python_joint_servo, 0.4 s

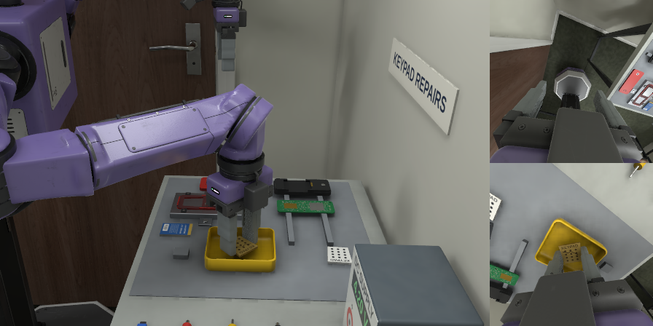R joints 65 79 114 108 -58 -112 120, 459 -395 30, 0 0 -100, -82 -57 0, 36. L joints 153 9 33 94 0 -81 60, 488 94 195, 0 0 -100, 0 -100 0, 94. Torso joints 694. Camera 373 -1024 481, 13 89 -44, 99 -14 2
right.servo_j([1.141, 1.375, 1.991, 1.879, -1.012, -1.949, 2.091])
right.gripper.move(0.036)
left.servo_j([2.669, 0.157, 0.581, 1.648, -0.003, -1.409, 1.039])
left.gripper.move(0.094)
torso.move(0.694)

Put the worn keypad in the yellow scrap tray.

right.servo_j([1.125, 1.373, 1.976, 1.878, -1.047, -1.907, 2.072])
right.gripper.move(0.033)
